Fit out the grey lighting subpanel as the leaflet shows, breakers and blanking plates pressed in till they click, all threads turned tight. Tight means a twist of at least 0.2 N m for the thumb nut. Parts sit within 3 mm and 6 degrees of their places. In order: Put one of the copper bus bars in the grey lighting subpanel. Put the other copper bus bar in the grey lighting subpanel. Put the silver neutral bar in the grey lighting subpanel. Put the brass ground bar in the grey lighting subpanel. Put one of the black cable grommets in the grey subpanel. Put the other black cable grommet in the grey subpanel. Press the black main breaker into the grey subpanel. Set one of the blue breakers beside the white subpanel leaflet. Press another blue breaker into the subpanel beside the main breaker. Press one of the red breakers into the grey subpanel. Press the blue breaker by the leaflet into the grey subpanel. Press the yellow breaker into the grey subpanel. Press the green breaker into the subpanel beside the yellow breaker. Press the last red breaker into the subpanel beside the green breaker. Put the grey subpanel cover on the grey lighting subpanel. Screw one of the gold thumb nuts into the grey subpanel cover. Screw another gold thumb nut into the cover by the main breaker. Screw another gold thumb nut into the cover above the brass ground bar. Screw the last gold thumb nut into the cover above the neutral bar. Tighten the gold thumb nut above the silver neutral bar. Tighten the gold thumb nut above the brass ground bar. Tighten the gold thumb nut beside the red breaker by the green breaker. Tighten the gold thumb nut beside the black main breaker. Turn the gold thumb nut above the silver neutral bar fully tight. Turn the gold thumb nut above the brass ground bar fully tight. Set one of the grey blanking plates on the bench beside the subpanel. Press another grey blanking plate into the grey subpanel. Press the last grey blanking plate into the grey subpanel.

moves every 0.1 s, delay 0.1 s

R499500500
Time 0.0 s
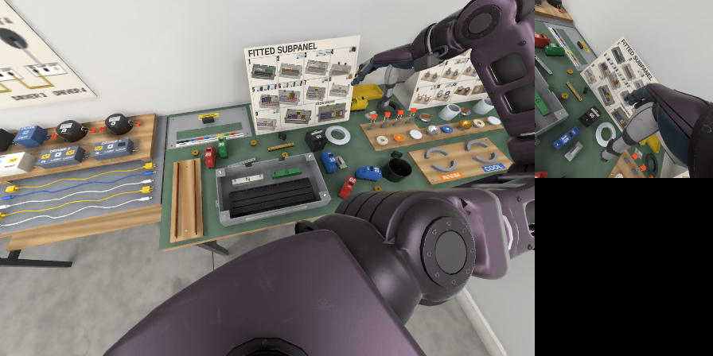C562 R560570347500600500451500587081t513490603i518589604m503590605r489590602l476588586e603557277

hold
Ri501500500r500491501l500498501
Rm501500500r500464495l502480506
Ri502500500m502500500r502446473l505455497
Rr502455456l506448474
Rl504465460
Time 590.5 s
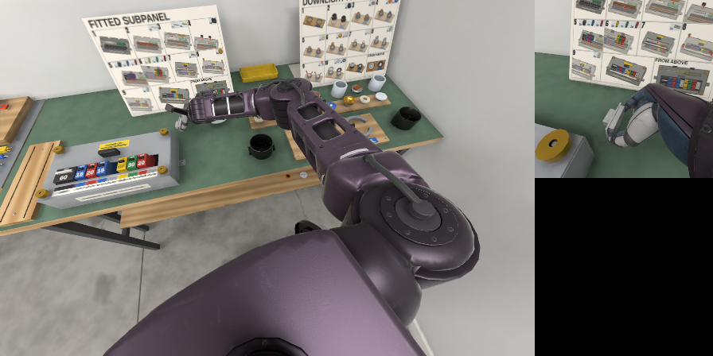C562 R419620374434575495493500600027t513511604i512564605m505537556r492535550l482534546e510568330

R491502511500510510500i501491499m500501498l500500498e489513492
R494500507500507506500
Rm500501498r500500499
R499499500501501501500l500501499
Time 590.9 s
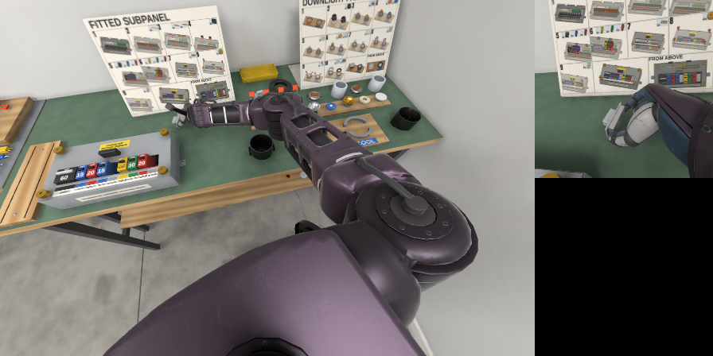C562 R416621377427569502503500600027t512512605i513565605m505538554r492535548l482534544e507572327

Rt501507499i501493499l501500500
Rt500506500i500495500m500499501r500500501l501500501
Rm500499502l501499502
Rm500499503r500500502
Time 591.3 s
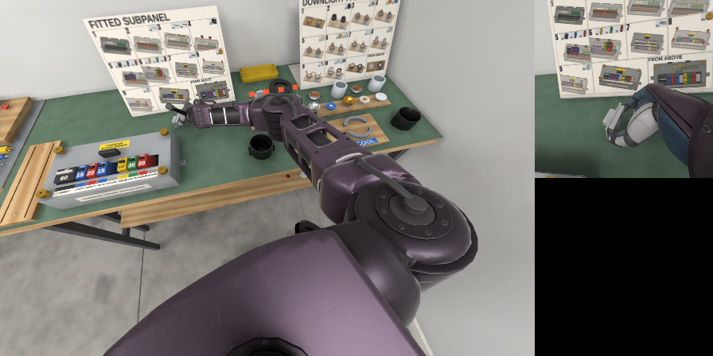C562 R416621377427568502503500600027t512511605i512565606m505537554r492535549l482534544e507572327

Rt500505499i501494499
hold
hold
R500508498
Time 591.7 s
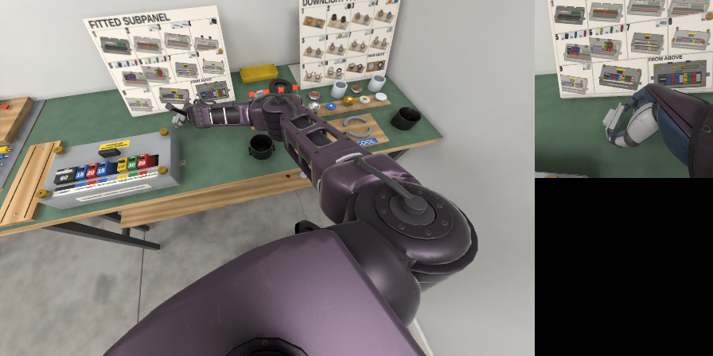C562 R416621377427568502503500600027t512511604i513565605m505537557r492535550l482534545e507572327

R500515498t501507500l500500501
R500516498t501508500i501494500
R499509499t501509499i501493499l500501500
R501505499i501492499m500500499r500500499l500500499
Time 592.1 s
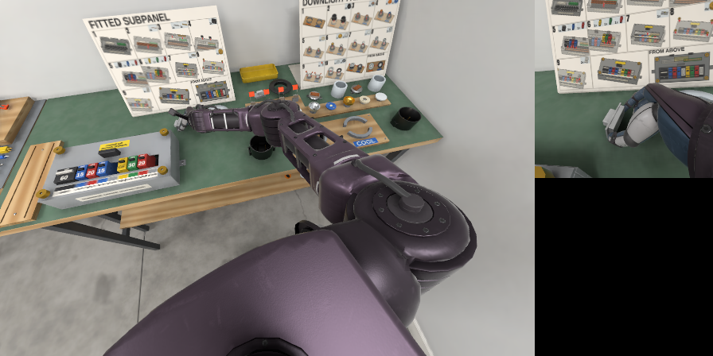C562 R416626377427568502503500600027t512512605i513565605m505537557r492535550l482534546e505576325

R502502499t500509499i500490499m500501498r500500498
R503501499l500500498
R503501499t500509499m500501498
R502501499r500501499l500501499
